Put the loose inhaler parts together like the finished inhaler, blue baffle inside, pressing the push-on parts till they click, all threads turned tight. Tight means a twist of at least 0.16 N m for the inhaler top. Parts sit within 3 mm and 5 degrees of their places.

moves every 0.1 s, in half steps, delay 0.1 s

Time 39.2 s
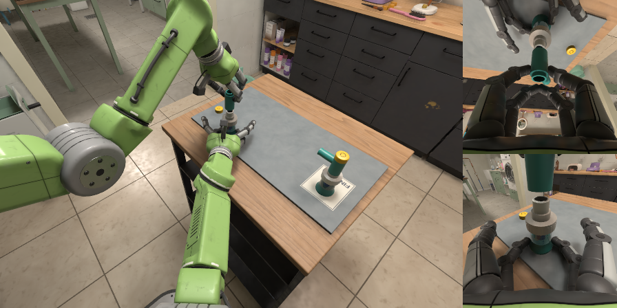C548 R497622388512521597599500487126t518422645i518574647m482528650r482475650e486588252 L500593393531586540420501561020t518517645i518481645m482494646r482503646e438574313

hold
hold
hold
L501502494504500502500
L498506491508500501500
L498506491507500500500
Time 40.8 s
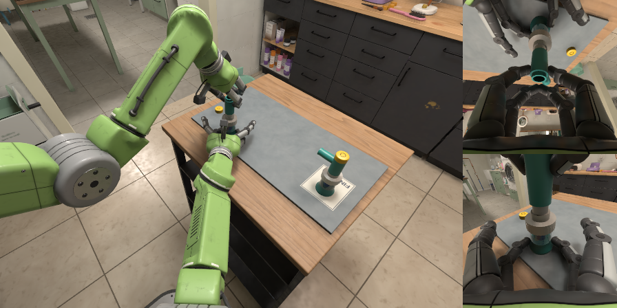C548 R497622388512521597599500487126t518422645i518574647m482528650r482475650e486588252 L500596392531584544421498561020t518517645i518481645m482494646r482503646e436577310

L500520497
L499524496t501465479i500550465
L500524497
L499528496
L499528496
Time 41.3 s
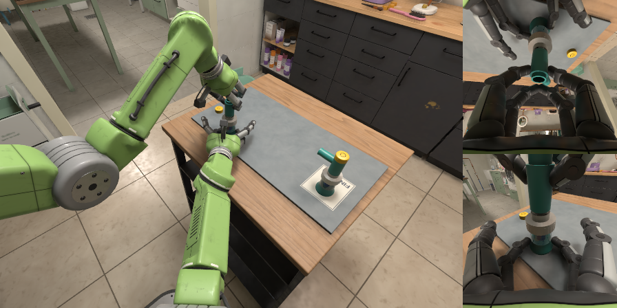C548 R497622387512521597599500487126t518422645i518574647m482528650r482476650e486588252 L500599392531584545420498561020t518517645i518481645m482494646r482503646e436578309

L499528496
Rr500504500 L500522497
hold
L499514496
Rr500504499 L499508496
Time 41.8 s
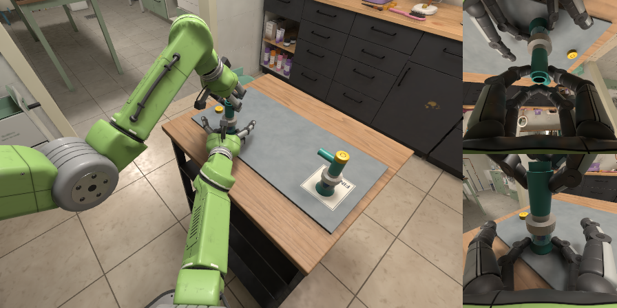C548 R497622387512521597599500487126t518422645i518574647m482528650r482476650e486588252 L500600392531584544421498561020t518517645i518481645m482494646r482503646e436578309

L501500494
L501494494
L499492496
hold
L500494497
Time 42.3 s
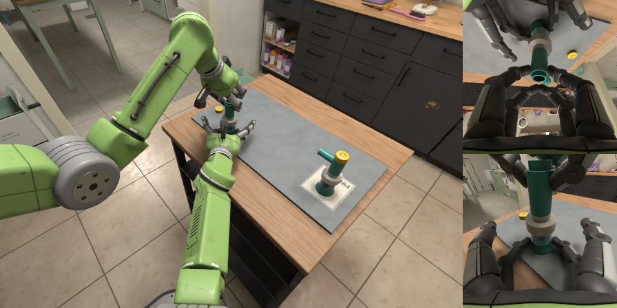C548 R497622388512521597599500487126t518422645i518574647m482528650r482476650e486588252 L500599392531585544421498561020t519517645i518481645m482494646r482503646e436577309

L500494497
hold
hold
L500498497t499472486i500540477m500537472r500461470
L500502497t500490496i500516495m500515493r500485492
Lt500501500i500500501m500500501r500500501
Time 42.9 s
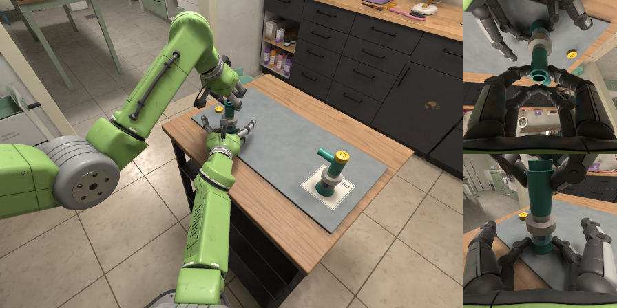C548 R497622388512521597599500487126t518422645i518574647m482528650r482476650e486588252 L500599392531584544421498561021t519517645i518480646m482494646r482503646e436577309

Li500499500m500499500r500501500
Lt500501499i500498499m500499499r500501499
Lt500501500m500499499r500501499
Lt500505500i500495500m500494499r500506499
Lt500513501i500489501m500483500r500517500
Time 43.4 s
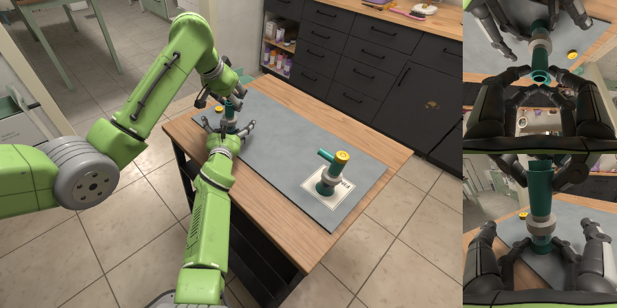C548 R497622388512521597599500487126t518422645i518574647m482528650r482476650e486588252 L500600392531584544421498561029t519522646i518477646m482490646r482507646e436577309

Lt500519500i500484501m500476500r500526500
L498494497t500513501m500480501r500523501
L498474497t500504500i500494500m500488500r500514500
L498454504t500498500i500499500
L489448538498506501500t500496500i500503500
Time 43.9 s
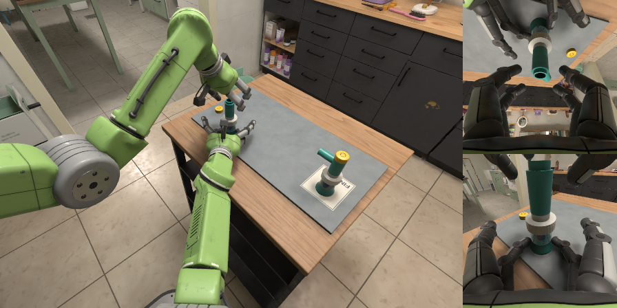C548 R497622388512521597599500487126t518422645i518574647m482528650r482476650e486588252 L499595392531584544421498561058t519537646i518463647m482466647r482533647e436576311

L476458575497512502500e521476569
L468486601497518502500
L465522608496524501500
L469562590496524501500
L476586565498522501500
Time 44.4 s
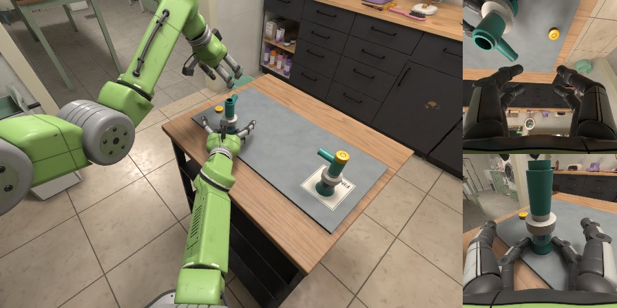C548 R497622388512521597599500487126t518422645i518574647m482528650r482476650e486588252 L492596416537587534432500574053t519534646i518465647m482466646r482534647e439571329

L486590535500516500500
L494576512502510499500
L499554498
L499536496
L500520497
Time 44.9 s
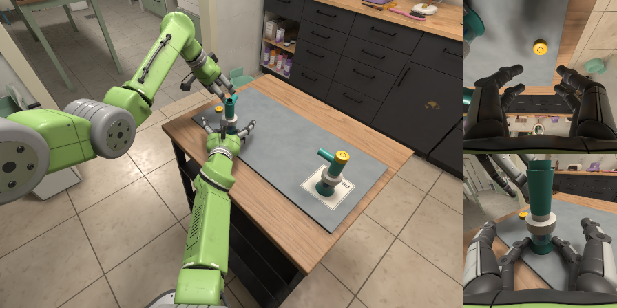C548 R497622388512521597599500487126t518422645i518574647m482529650r482476650e486588252 L491614421539587531439500579053t519534646i518465647m482466646r482534647e437574331

L500512497
hold
hold
hold
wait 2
L500512497t500495500i500505500m500505500r500495500
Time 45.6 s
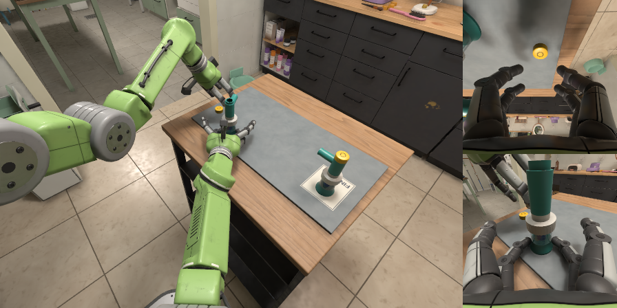C548 R497622388512521597599500487126t518422645i518574647m482529650r482476650e486588252 L491615421539587531439500579053t519534646i518465647m482466646r482534647e437575331

L500524497
L500534497t500495500i500505500m500505500r500495500
L502534499500500500500t500495500i500505500m500505500r500495500
L500532497t500495500i500505500m500505500r500495500
L500524497t500495500i500505500m500505500r500495500
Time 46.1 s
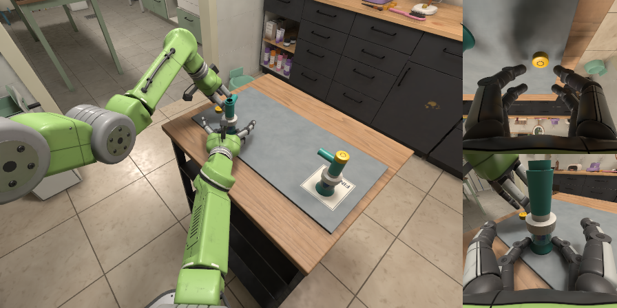C548 R497622388512521597599500487126t518422645i518574647m482529650r482476650e486588252 L491623421539587530439500579039t519527647i518472647m482472646r482528647e437577331

L500514497t500495500i500505500m500505500r500495500
L500506497500500500500t500495500i500505500m500505500r500495500
Lt500495500m500505500r500495500
Lt500495500i500505500m500505500r500495500
Lt500495500i500505500m500505500r500495500
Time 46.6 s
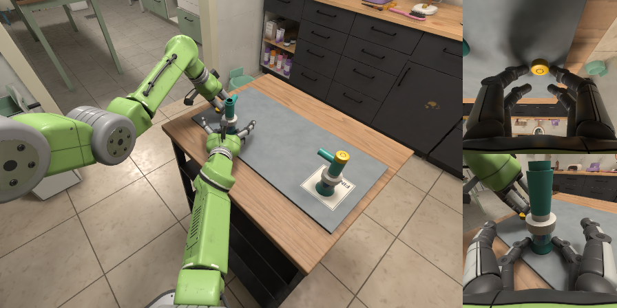C548 R497622387512521597599500487126t518422645i518574647m482529650r482476650e486588252 L491625421539587530439500579030t519521647i518475647m482479646r482520647e437577331

Lt500494500i500506500m500505500r500495500
Lt500494499m500505500r500495500
Lt500498499i500503499m500505500r500495500
Li500502499m500505500r500495500
Lm500505500r500495500
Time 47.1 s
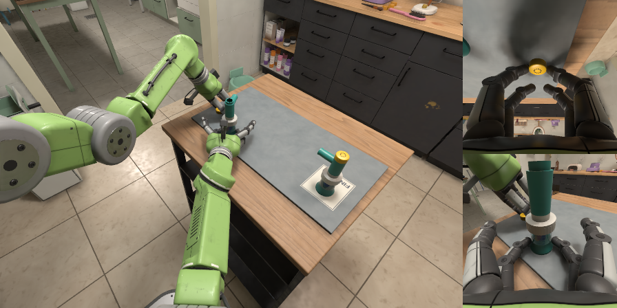C548 R497622388512521597599500487126t518422645i518574647m482529650r482476650e486588252 L491625421539587530439500579026t519517647i518475647m482487647r482513647e437577331

Li500501500m500505500r500495500
Li500501500m500505500r500495500
Li500501500m500505500r500495500
Li500502500m500502499r500498499
Lt500496499i500507499m500506497r500494497
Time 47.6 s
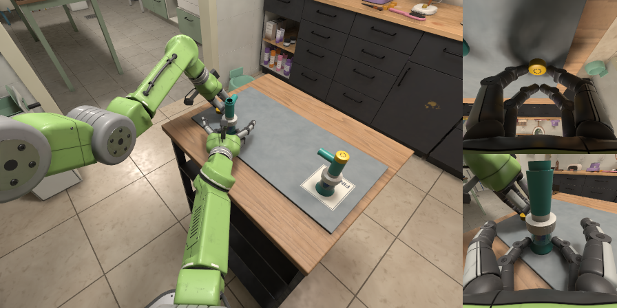C548 R497622388512521597599500487126t518422645i518574647m482529650r482476650e486588252 L491625421539587530439500579027t519517646i518474646m482493647r482507647e437577331

Lt500492497i500513496m500510494r500489494
L500502497t500491497i500515496m500512494r500488494
L500482497
L499452496500498500500
L503408488500494500500i500511497m500509496r500491495
L507378475500486500500t500493498i500509498m500508497r500492497
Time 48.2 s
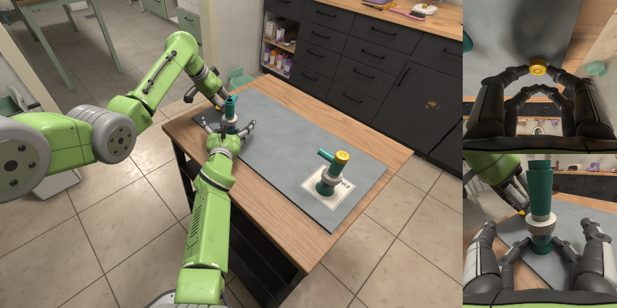C548 R497622388512521597599500487126t518422645i518574647m482529650r482476650e486588252 L491619421539587531438500578024t519516646i518476646m482494645r482506646e438575330

L514368455500480500500t500492497i500510497m500509496r500491496
L521376435498476501500t500491497i500512497m500510495r500489495
L530396413498476501500i500513497m500511495
L534420398500478500500
L531460405500486500500i500513496
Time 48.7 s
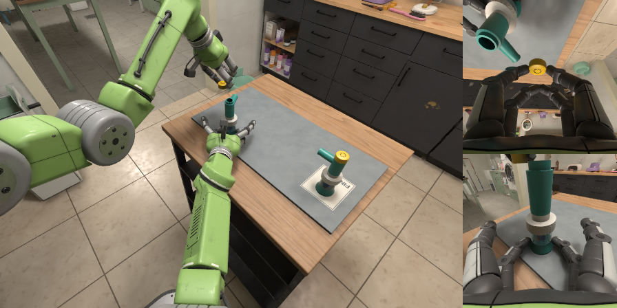C548 R497622388512521597599500487126t518422645i518574647m482528650r482476650e486588252 L496589405532587538424500565024t519516646i518476646m482494645r482506646e440570321

L524496428498492501500
L512520459
L504526485t500493497i500511497m500509496r500491496
L502520496t500495498i500506499m500505498r500495498
L500512497t500496499i500505499m500503499r500496499
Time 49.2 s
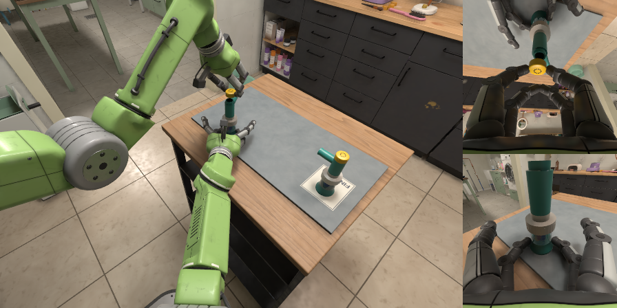C548 R497622388512521597599500487126t518422645i518574647m482529650r482476650e486588252 L500590393530587540421500561024t519516646i518476646m482494645r482506646e439572315

hold
Lr500495498
Lt500496498m500504498
L500500497
hold
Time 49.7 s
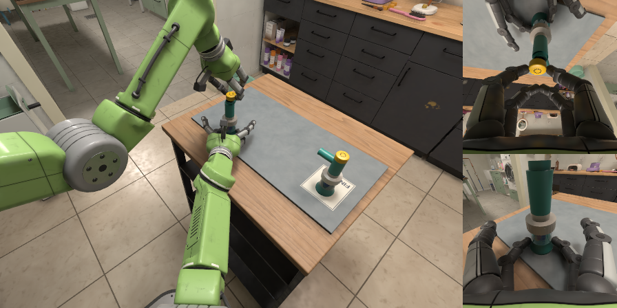C548 R497622388512521597599500487126t518422645i518574647m482529650r482476650e486588252 L500591393530587539421500561025t519516647i518475647m482493646r482506646e439573315

hold
hold
L496502498
L492504499
L493506498
L496504498
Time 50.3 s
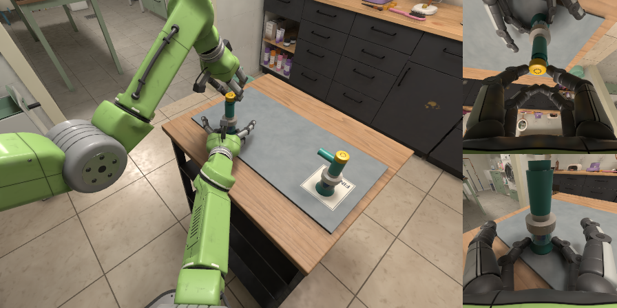C548 R497622388512521597599500487126t518422645i518574647m482529650r482476650e486588252 L499592393530587539421500561025t519516646i518475647m482493646r482506646e439573314

L499504498
L499504498
L500504497
L500504497
hold
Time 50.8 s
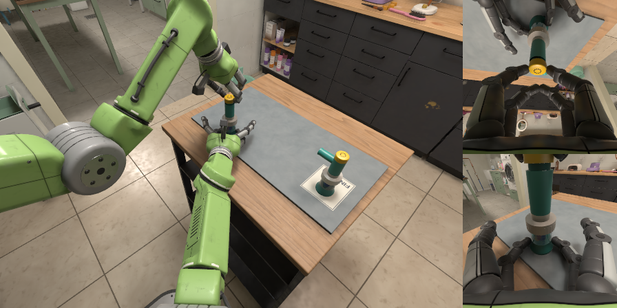C548 R497622388512521597599500487126t518422645i518574647m482529650r482476650e486588252 L499594393530587539421500561025t519516646i518475647m482493646r482506646e438574314

hold
hold
L500500497t500492497i500512496m500511495r500489495
L500502497t500485494i500521492m500519490r500481489
L499504498t500482492i500527489m500524486r500476486
L498508497t500482492i500526490
